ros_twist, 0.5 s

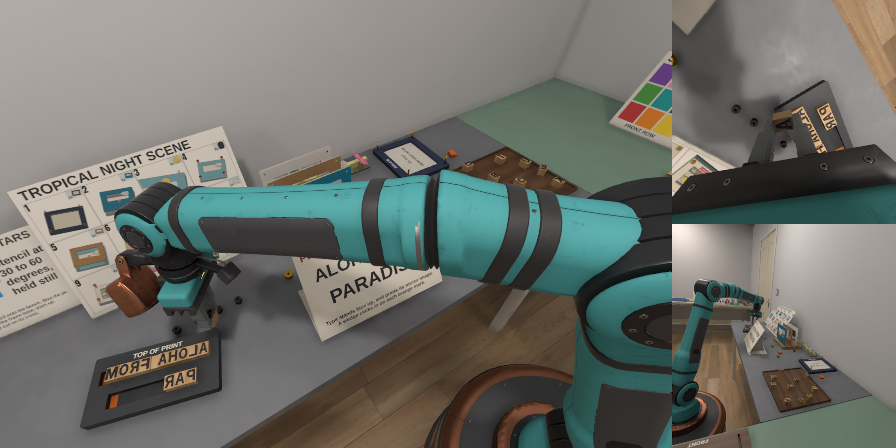R 639 479 102, -10 9 -99, -78 61 13, 24. Base. Camera 253 432 632, 57 -37 -73, -59 -80 -6

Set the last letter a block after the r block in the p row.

twist: {linear: {x: -0.022, y: 0.205, z: -0.069}, angular: {x: 0.01, y: 0.06, z: 0.39}}
gripper: {position: 0.000}
cmd_vel: {linear: {x: 0.000, y: 0.000}, angular: {z: 0.000}}
